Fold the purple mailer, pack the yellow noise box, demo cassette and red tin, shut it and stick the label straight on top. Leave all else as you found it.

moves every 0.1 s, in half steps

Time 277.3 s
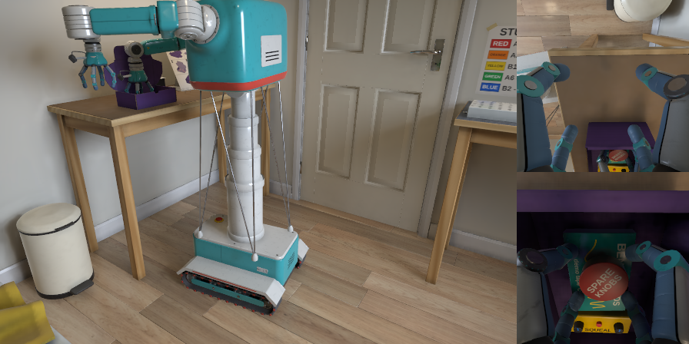C523 R366578653500600500483500599067t500459623i539500623m500539623r461500623e430514686 L343555605499600500401499484090t500551623i551500623m500448623r448500623e367498537

R503478500t500502500
R504454502
R506432505
R509416508
R509414508
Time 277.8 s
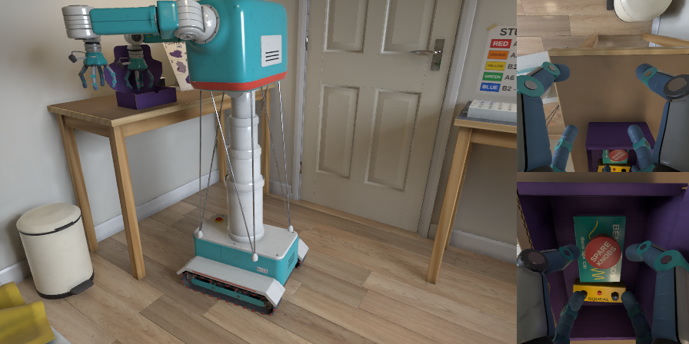C523 R367562654500600500483500599066t500460623i539500623m500539623r460500623e430507691 L343555605499600500401499484090t500551623i551500623m500448623r448500623e367498537

R506432505
R503456500
R502480499
R502494499
hold
hold
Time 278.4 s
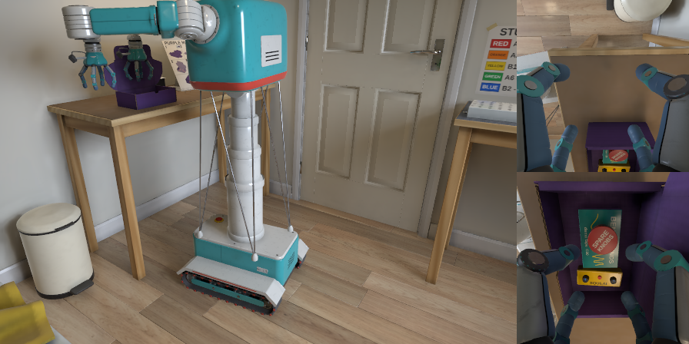C523 R368555655500600500483500599066t500460623i539500623m500539623r460500623e429502693 L343555605499600500401499484090t500551623i551500623m500448623r448500623e367498537

R522496509498512501500t500508500i492500500m500492500r509500500e510514527 L496492505502512499500t500492500i491500500m500509500r508500500
R544492519497526502500t500512500i488500500m500488500r512500500 L491488512504526499500t500488500i487500500m500512500r511500500
R570490537495542506500t500512500i488500500m500488500r512500500 L487482522507542500500i488500500m500512500r511500500
R589488548493554508500t500512500i488500500m500488500r513500500 L482478529509554498500t500492500i488500500m500512500r512500500
R591488561492560506500t500504499i494500498m500493498r507500498 L478476531510560500500t500489500i488500500m500512500r512500500
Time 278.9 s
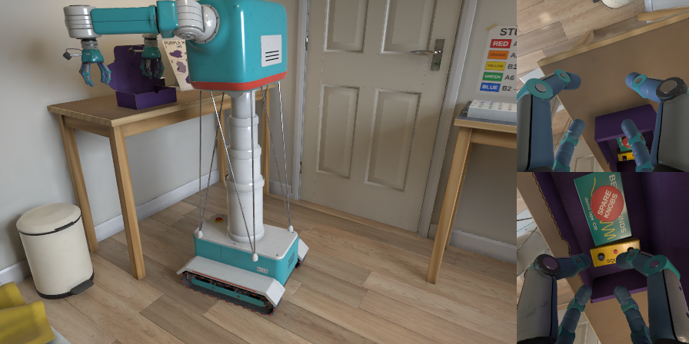C523 R383553664495600497518504598037t500476623i526500623m500526623r475500624e438506710 L339552610502600505402501519063t500538623i537500623m500463623r462500624e367497540

R583488573491560504500t500516493i477500490m500476489r524500489 L477476530510560503500t500488500i488500500m500512500r512500500
R568488584488560504500t500503500i496500500m500497499r503500499 L479478528510560503500t500487500i488500500m500512500r513500500
R554486592488560504500t500512495i483500493m500483492r518500492 L479476528511560502500t500492500i494500500m500507500r508500500
R539484601488560504500t500495504i507500505m500507505r492500505 L481476532512560503500t500489496i485500495m500515495r516500494
R521480604487560502500t500505498i492500497m500493498r507500497 L484476532512560506500t500497500i497500500m500503500r504500500
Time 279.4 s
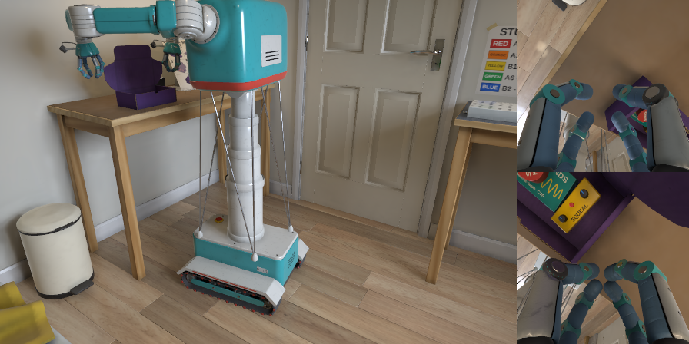C523 R397550689488599491567515573016t500484621i513500620m500513619r488500620e460508734 L333546619505599514426494567028t500521622i520500621m500480621r480500621e367496548

R511478604486558501500t500494503i509500504m500510505r489500505 L491478534513560508500t500492497i489500496m500511496r512500496
R503474600486558501500t500496502i507500503 L498478537513562508500t500481490i475500485m500525485r526500485
R479470571486558501500 L500478537513560508500t500497499i496500499m500505499r505500498
R452466536486556501500 L502478536512556509500t500492496i487500494m500513494r513500493
R443466510488546501500 L502482529510546507500t500511506i514500507m500487507r486500507
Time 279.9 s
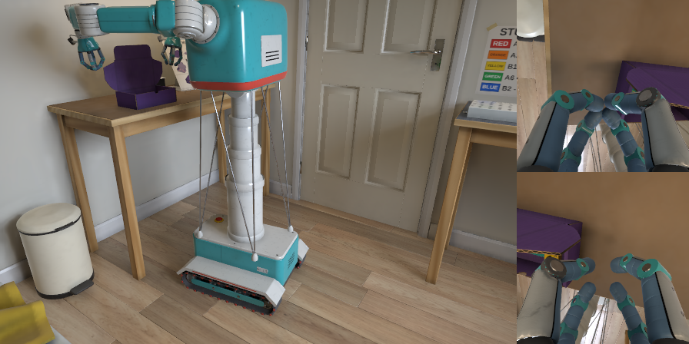C523 R391542707482597485594522526027t500480623i520500623m500520623r480500623e468506739 L332541629508597522472481594005t500510618i507500617m500492617r494500616e368495557

R452474496492532499500 L500486520508534507500i513500506
R474484495496518501500 L503490510505518504500i513500506
hold
R502496499 Lr497500501
L502498499
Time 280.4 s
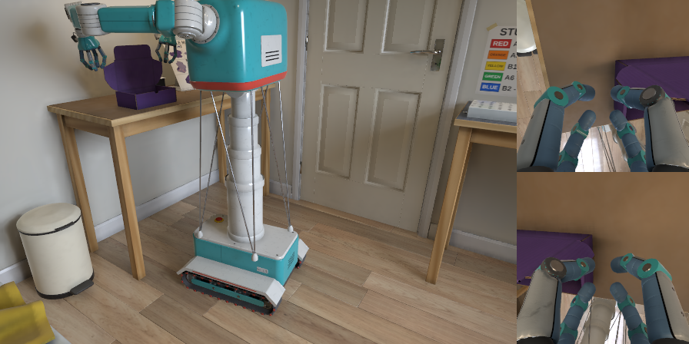C523 R385540707480597484596522515028t500480623i520500623m500520623r479500623e463505737 L332540631509597524483478596028t500520623i520500623m500480623r480500623e368495559

R500498497 L503498500
R494502489 L507502510
R487506480499500498500 L516504521499500498500
R476508468498504497500 L525508536498498497500
R470508460498510497500 L532510546498492497500
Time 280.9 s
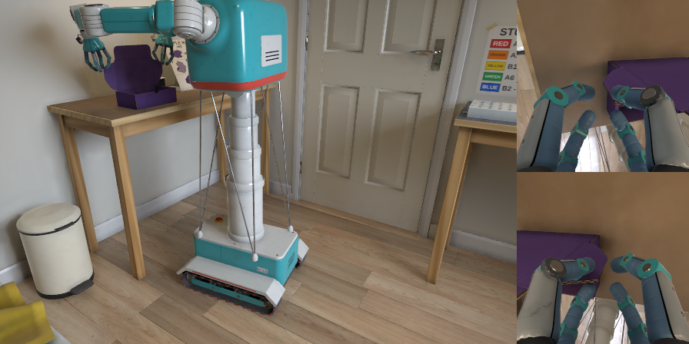C523 R381542702482597483597521513028t500480623i520500623m500520623r479500623e459505734 L335542637510597523482479596028t500520623i520500623m500480623r480500623e369496563

R473506460495526496500 L531508542498476494500
R482504466494544495500e477512480 L527502530497456492500
R494500475492564496500e489514488 L522498513498436491500
R504498485492578499500 L518498501500424490500
R512498486491582502500 L518498494503418490500
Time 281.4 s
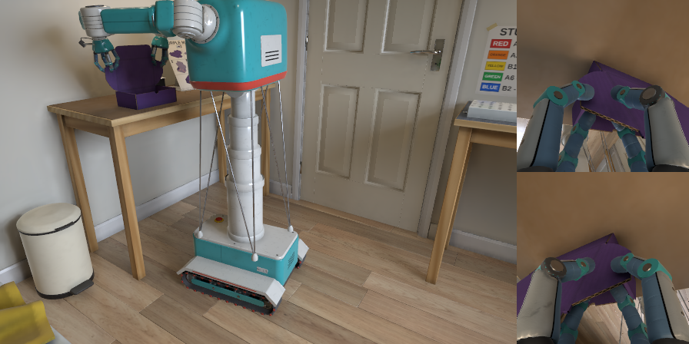C523 R379543695477597488591516461028t500480623i521500623m500520623r479500623e455508730 L341543642505597526435483574028t500520623i522500624m500480623r480500623e369496564

R514498482494584505500 L521498494505416494500
R510498480494584509500 L525498496509416496500
R508498477494584512500 L526498498513416498500i498500499
R506498475494580515500 L524498502516418498500
R504498475496578518500 L524500505517420500500i497500499
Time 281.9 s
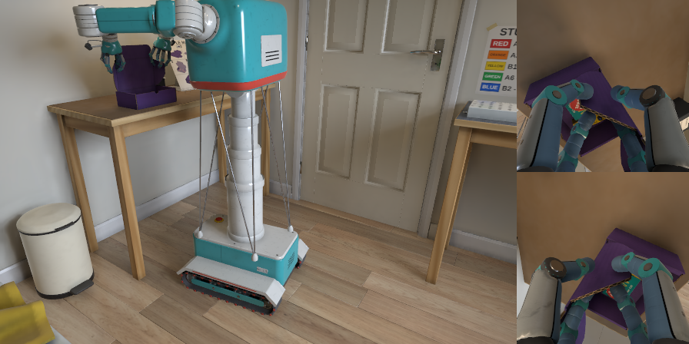C523 R381543690465594504538518409028t500480623i522500623m500520623r480500623e455511730 L346543642484593532402481507028t500521623i522500623m500480623r479500623e367496554

R499500476500578520500i498500499 L523500508520422503500
R496500478501576522500 L520498510519424506500i497500499
R493498478503576520500r498500501 L520498513518426507500i497500499
R492496479503570518500 L516498515516430508500
R490496483502558513500r497500501e462490463 L512498513510442507500
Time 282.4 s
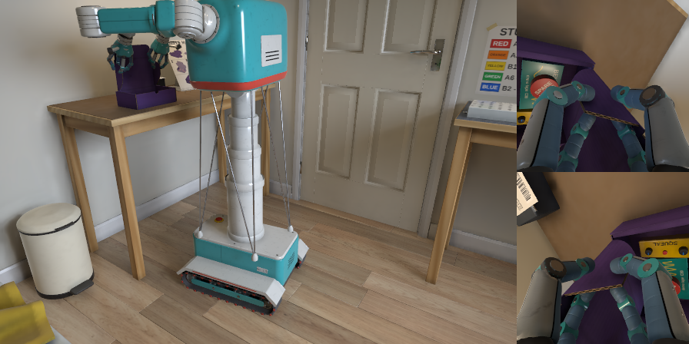C523 R379544685462587531471521407028t500480623i520500622m500520623r481500623e448514721 L350543645458587527420479443028t500521623i520500622m500480623r479500623e368497558

R493496488504542509500e471484472 L510498510506456505500i498500500
R498496494504524505500i501500501 L506498505504476502500
Rr497500501
hold
R500498500 Li500500501r501500500
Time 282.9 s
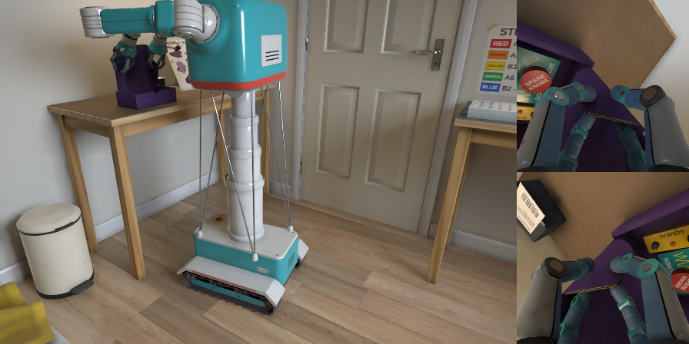C523 R378543684465585538457521412028t500480623i520500623m500520623r479500623e444513717 L351543646453586522430479432028t500521623i519500623m500480623r479500623e369497562

R500498500499498498500t500504500i496500500m500497500r504500500 Lt500496500i496500501m500504500r505500500
R500498500499494496500t500505500i495500500m500496500r505500500 L500498500497506500500t500495500
R503496500498488491500t500505500i495500500m500496500r506500500 L500496500492514499500t500495500i494500500m500505500r506500500
R503496500499480486500t500505500i494500499m500496500r506500499 L499496498486522495500t500495500i493500499m500505500r507500499
R504496499500472483500t500505500i493500499m500496500r506500499 L500496497484528495500t500495500i493500499m500505500r507500499
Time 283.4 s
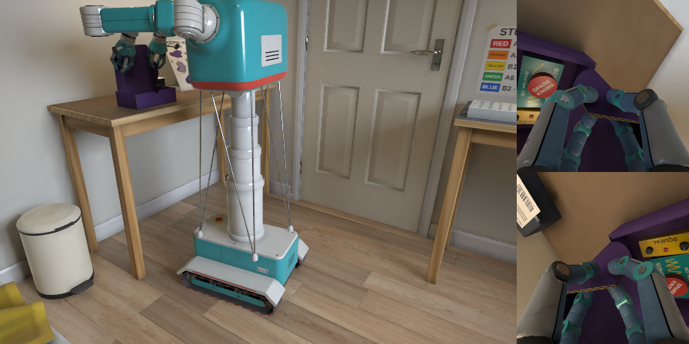C523 R379544684468589533469523408017t500486623i516500624m500516623r485500623e444511718 L351543646458588521422476443016t500514623i516500624m500485623r484500624e369496562

R504496499500470483500t500505500i493500499m500496500r506500499e504476512 L500496497482532493500t500495500i492500499m500505500r507500499
R506494501498470481500t500505500i498500499m500495500r505500500e504464515 L502494499482532493500t500495500i492500499m500505500r506500499
R506494501497470482500t500505500m500495500r505500500 L502494499485532494500t500495500i496500499m500505500r502500500
R506494501496472485500t500501500m500495500r499500500 L502494499486530495500t500495500i497500498m500505500
R504494499497480490500m500495500 L502494499490522497500t500500499m500506500
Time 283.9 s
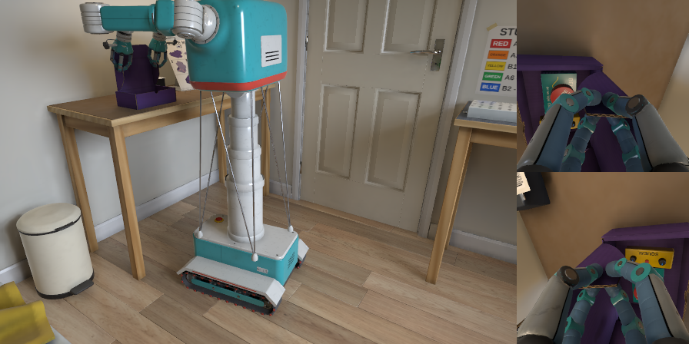C523 R380543685473593524499524403007t500490624i513500623m500510623r489500624e445506721 L351543645469593518408475471005t500509624i511500624m500491624r488500624e369494563

R503498498501490494500t500500499m500495500 L504498499496512498500t500498499i495500498m500503499r503500499
R511502492506496505500m500495500 L512502493505506506500t500494496i491500496m500507495r508500496
R519508486512498516500t500503498i499500499m500498499r502500499 L519508486511502514500t500489494i487500493m500511492r513500493
R527514480518500524500t500507496i494500497m500494496r507500496 L527514480517500522500t500488494i486500493m500513492r513500493
R531520474520500527500t500511495i489500495m500490493r512500494 L532518476522500529500t500491495i489500494m500511494r509500495
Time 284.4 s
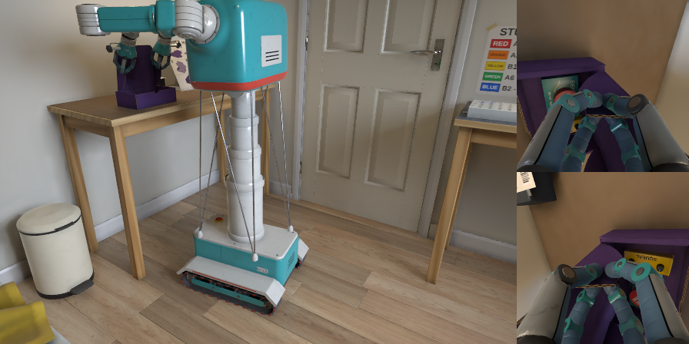C523 R384546682462587532498534406004t500490623i512500622m500507623r491500622e447507722 L355545643458587527410466472002t500508623i509500623m500492623r491500622e368496558

R531524474522500529500t500512494i488500494m500488492r512500493 L534524475523500530500t500491495i488500494m500512493r510500495
R531528474524500529500r510500495 L532530476523500530500t500490494i487501493r511500494
R528532477526500531500t500510495 L527534480522500529500
R524534479523498530500i491499496m500488493 L526536481523500528500
R520528483518498524500 L521530484520500523500
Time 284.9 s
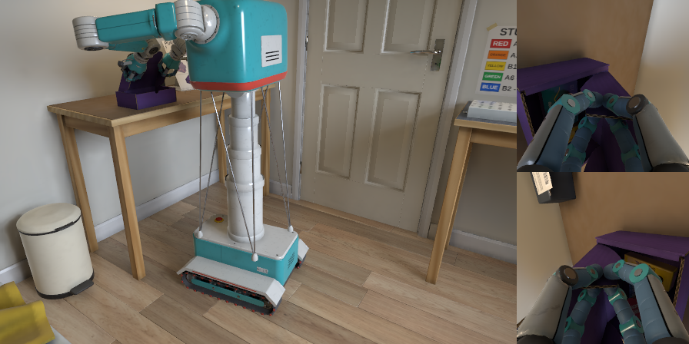C523 R391554677441565547487550415003t500491623i510500622m500507623r492500621e446514720 L362553637438565543422450463002t500508623i509500623m500492623r491500622e368506549

R513520488513500518500 L514522489513500518500
R507510492507500510500 L508512494
R504502495 L504506499502500503500
L503500500500500500500i488501494m500513492r511501494
R500498497 L502500499
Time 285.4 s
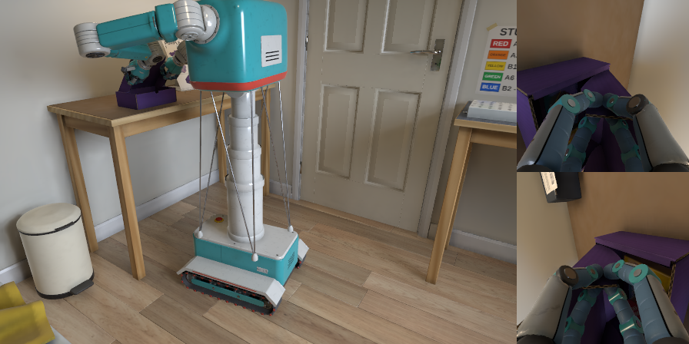C523 R392556676437559550484553417003t500491623i510500622m500507623r493500621e446517718 L363555636434559546425447461002t500508623i509500623m500492623r491500622e368511547

Rr510500494
hold
Rt500507496i494500497m500491495r508500496
R502498499502498499500t500503499i498500499m500497499r503500499
R502498499502496499500t500499500i501500500m500501500r499500500 Li488501493r510501494
R501498502503494498500t500498500i502500500m500502500r498500500 Li488501493r510501494
R502498503503492498500t500497500i503500500m500503500r497500500 Li488501493r510501494
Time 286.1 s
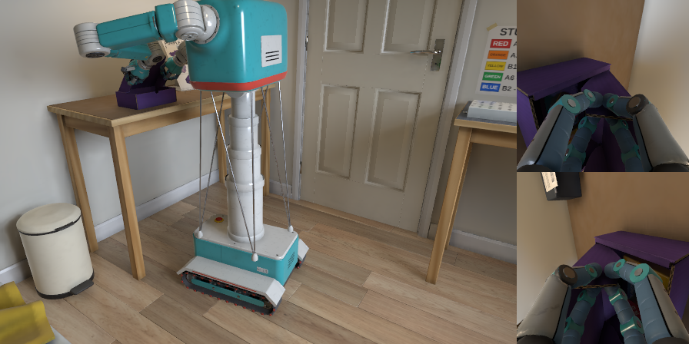C523 R392556676436559549486554417006t500489624i512500623m500508623r491500622e446516719 L363555636434559546425447461002t500508623i509500623m500492623r491500622e368511547

R502496503503490498500t500496500i504500500m500504500r496500500 Li488501493r510501494
R506496501505490496500t500487499i514500500m500515500r487500501 Li488501494r510501495
R518490491503492498500t500477498i525500500m500522500r478500502 Li488502494m499513492r510501495
R531482484500496497500t500474499i534500498m500527500r473500502e497490500 Li488502494m499513492r510501495
R538476491490496493500t500484500i520500500r480500501 Li488502493m499513492r510501494
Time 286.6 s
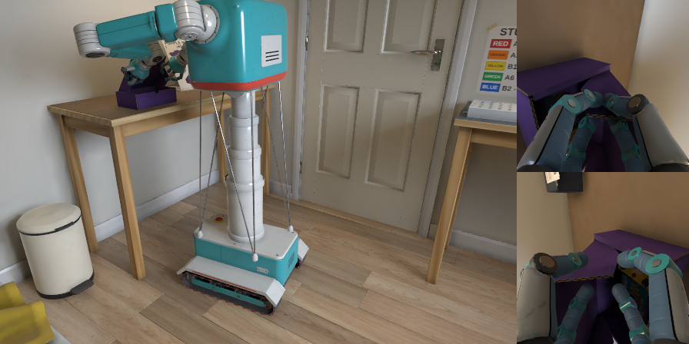C523 R396554674434560546494556418048t500467623i534500623m500528623r472500623e447514720 L363555636434559546425447461002t500508623i509500623m500492623r491500622e368511547

R542476503478492487500i506500500 Li488502493m499513492r510501494
R544482525463486478500t500499500i497500501 Li488502493m499513492r510501494
R541484544452482473500 Li488502494m499513492r510502495
R538484554447482470500 Li488502494m499513492r510502495
R528486554450480470500 Li488502494m499513492r510502495
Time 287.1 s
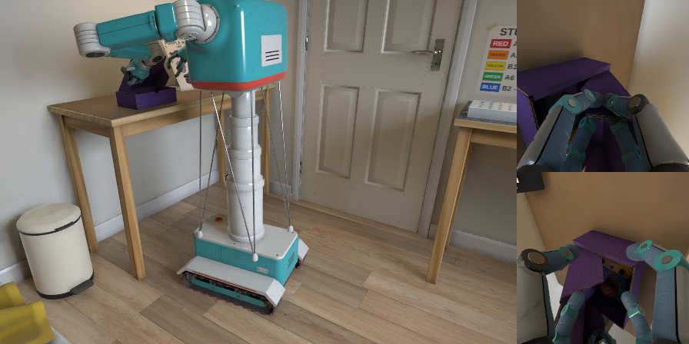C523 R407550681445583513514525404066t500460623i540500623m500540623r460500624e468508739 L363555636434559546425447461002t500508623i509500623m500492623r491500622e368511547

R496486558462472479500 Li488502494m499513492r510502495
R458488564474464489500 Li488502494m499513492r510502495
R424490562486458501500 Li488502494m499513492r510502495
R401492555490452510500 Li488502493m499513492r510502495
R388498527494450515500 Li488502493m499513492r510502495
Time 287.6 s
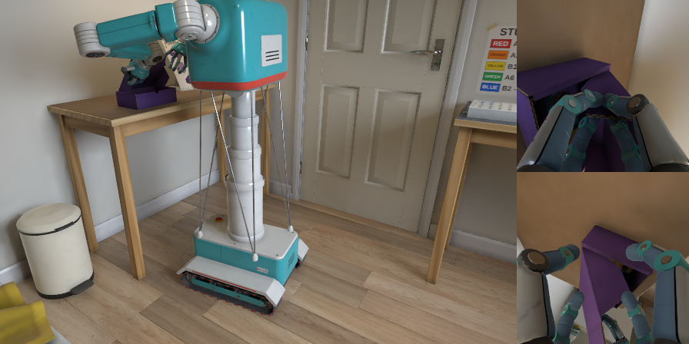C523 R393547696454586477547502412066t500460623i540500623m500540623r460500624e480505745 L363555636434559546425447461002t500508623i509500624m500492623r491500622e368511547

R384502499495452516500 Li488502494m499513492r510502495
R387500473496454518500 Li489502494m499513492r510502495
R397496453497454522500 Li489502494m499513492r510502495
R420486427496456525500 Li488502494m499513492r510502495
R439478406495458526500 Li488502494m499513492r510502495
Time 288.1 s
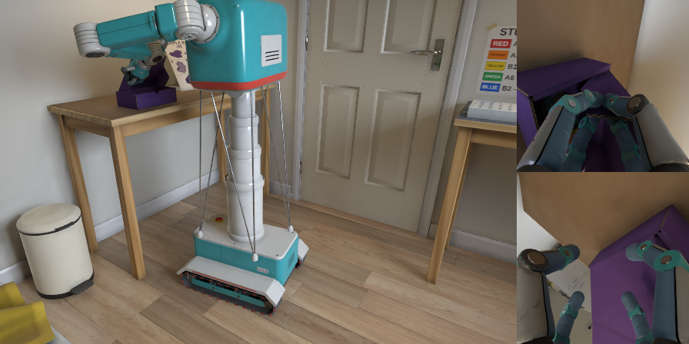C523 R365546687454575453578510438066t500460623i540500623m500540623r460500624e459512732 L363555636434559546425447461002t500508623i509500624m500492623r491500622e368511547

R451474392495460526500 Li488502493m499513492r510502494
R461476392496462525500 Li488502493m499513492r510502494
R483496410496472521500 Li488502493m499513492r510502494
R502516439498484514500 Li489502494m499513492r510502495
R509524468 Li489502494m499513492r510502495
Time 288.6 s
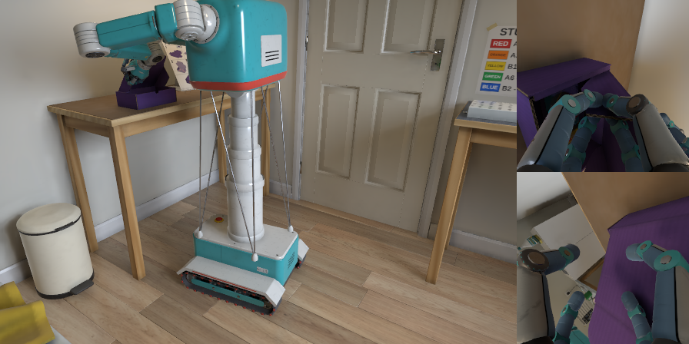C523 R357544662455564437589524462066t500460623i540500623m500540623r460500624e448517721 L363555636434559546425447461002t500508623i509500623m500492623r491500622e368511547

R506520488500498503500 Lt500490494i489502494m499513492r510502495
R504516495 Li488502493m499513492r510502495
Rm500505500 Li488502493m499513492r510502495
Rm500507501 Li488502494m499513492r510502495
Rm500508501 Li488503494m499513492r510502495
Rm500509501 Lt500492496i491502495m499510494r507502496
Rm500510501 L498492501500500503500t500497499i497501498m500504498r502501499
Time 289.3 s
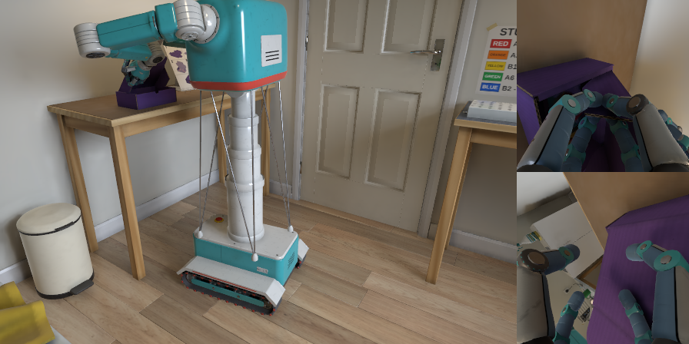C523 R357546661456563436589525462062t500460623i540500623m500535623r460500624e448519720 L363556636434560546425447461002t500507623i509500624m500492623r492500622e368511547

Rm500510501 Lt500501500i501500500m500499500r499500500
Rm500511501 L497492500498502504500t500502500i502500500m500498500r498500500
Rm500511500 L499492498498504504500t500503500i503500500m500497500r497500500
L502492496497504502500t500504499i503500499m500496499r496500500
L507492492497504502500t500513499i512500499m500488500r486500500
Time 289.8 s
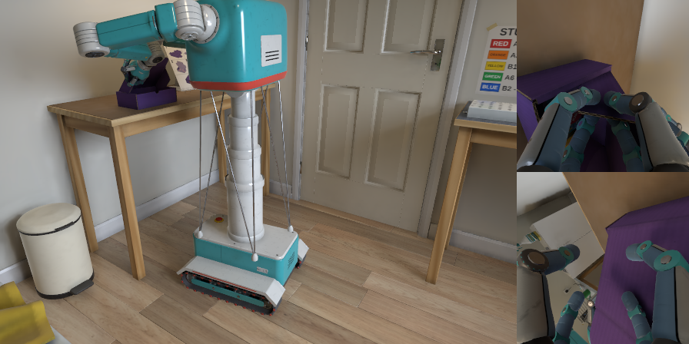C523 R357547660455563436589525462068t500460623i540500623m500541624r460500624e448519720 L364556636434559546425445464009t500511623i513500624m500489623r489500622e368510547

L518486484497502502500t500520500i518500499m500481500r474500500e496486495
L528478474497502500500t500525501i524500500m500474501r463500499
R504504502m500505500 L521474464496506485500t500518500i519500500r465500497
R501506502m500504500 L505474456494510469500t500510500m500487500r473500496
R501510502 L482478449491514454500r481500497
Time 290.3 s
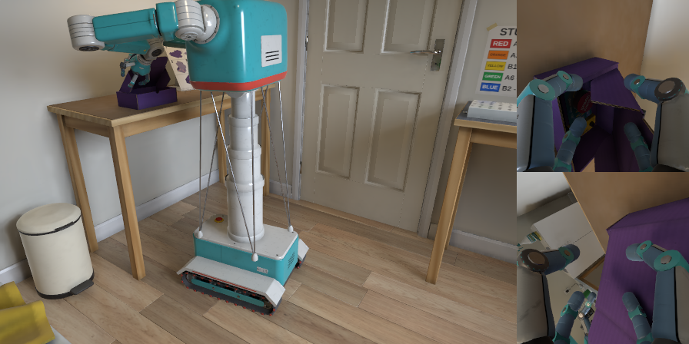C523 R357547661455562436589525462068t500460623i540500623m500542623r460500624e448519720 L368552628443568547418451471063t500539623i538500623m500463624r453500621e368504539

R500514503m500504500 L468480447488516444500r488500498
R498518501 L460480447487516440500r495500500e515434421
R497518502m500505500 L468480454487514442500r500500501e513446448
R495528506m500503500 L489486468485508456500r509500503e504468482
R492540509 L511494482480502473500r515500503
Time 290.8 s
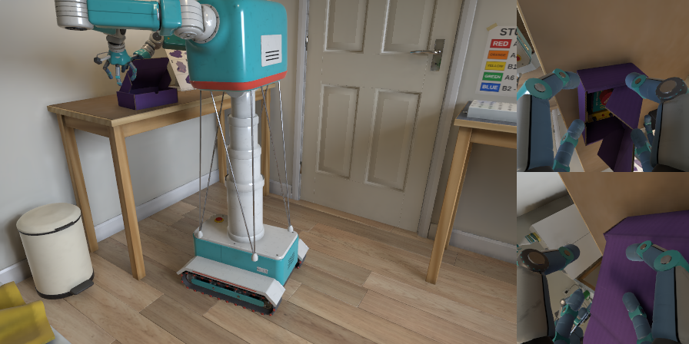C523 R356551661455563436589525462069t500460623i540500623m500542623r460500624e448521718 L362549616488590541401493486066t500540623i540500623m500460623r445500621e370490522

R490550513498506494500m500502500 L527502490475498484500r514500503
R489552516494510489500m500501500 L535506496473498488500r510500501
R496550511 L538506504476496491500
R501546504500500500500 L542504516478496494500r503500500
R503534500504498502500 L549506546482496499500
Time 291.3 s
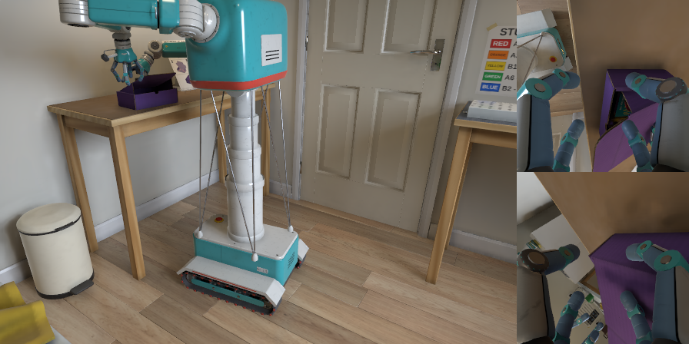C523 R353562663456562435589520458065t500460623i540500623m500538622r460500624e447525714 L371550615498598520401501484066t500540623i540500623m500460623r460500623e368488533

R503520500505498504500m500506501 L555508576487498502500
R502514503505498504500m500505502 L561510594492498506500e501502622
Rm500505502 L568512594494498509500e514500625
Rm500505502 L580524570494498509500e520504610
L586536545493500508500e522514589
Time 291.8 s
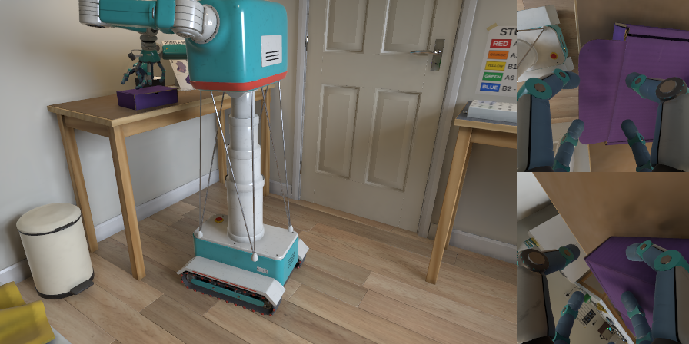C523 R353563663456562436589522460066t500460623i540500623m500539623r460500624e447526714 L388555637492599511402494482066t500540623i540500623m500460623r460500623e369489563

L578538524495500506500
Rm500505501 L560530510496500505500
L534514502
Rm500506501
L500498500
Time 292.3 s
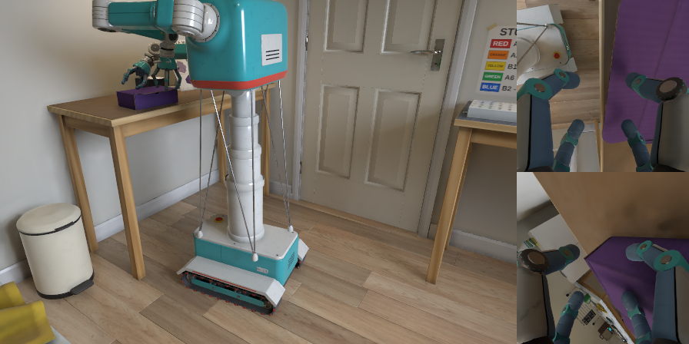C523 R353563663456562436589522460066t500460623i540500623m500539623r460500624e447526714 L401561640488599508402490482066t500540623i540500623m500460623r460500623e373492574

hold
L499500498
L500506490500504500500
L501514482500508500500
L502528476500510500500
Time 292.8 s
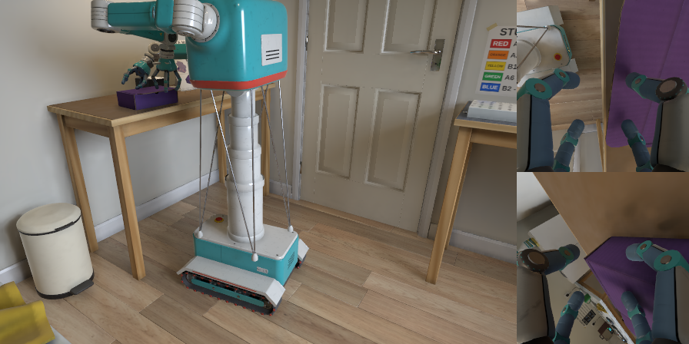C523 R353563663456562436589522460066t500460623i540500623m500539623r460500624e447526714 L401563638489599508402490485066t500540623i540500623m500460623r460500623e372493573

L502540473500512500500
L503548480
L504554489
Rm500507501 L504554495
L502548496r502500501
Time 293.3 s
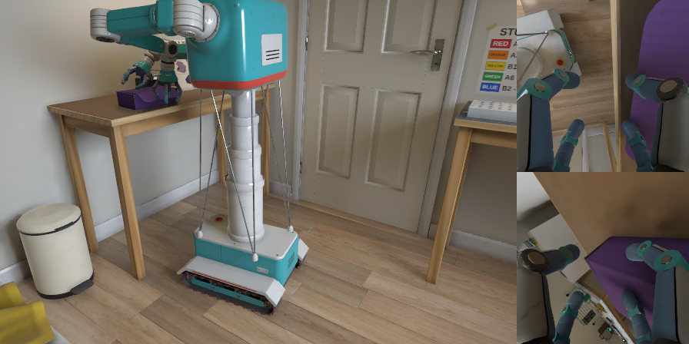C523 R353563663455562436589522460066t500460623i540500623m500539623r460500624e447526714 L402575634489599510401490491066t500539623i540500623m500460623r461500623e371501570

L499530498501500502500r500500501
R504510502502504499500 L497512502502500503500
R508504501499514496500 L494500505504500505500r497500501
R512498503496524491500 L492492509507500510500r497500500
R511494504492526489500m500508501 L484480512511498514500r496500500
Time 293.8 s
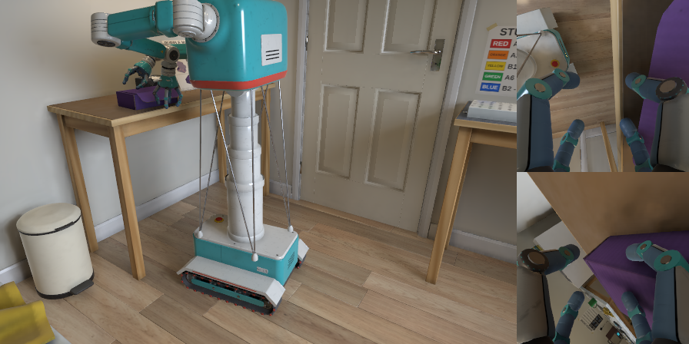C523 R354563664452563439586518452068t500460623i540500623m500542624r460500624e449526716 L402578635485598514401486491066t500539623i540500623m500460623r463500623e372503570

R505492506489522486500 L480470517513498518500r496500500e498478504
R502492506486518485500m500498500 L474464522513498518500r494500501e498476504
R504492505485518484500m500495499 L471462524513498518500r492500501e499474506
R505494504487518482500i496500499m500494499 L469462526515498516500r490500501
R505496504488516484500i494500499m500494499 L469464526514498515500t500502500r489500501
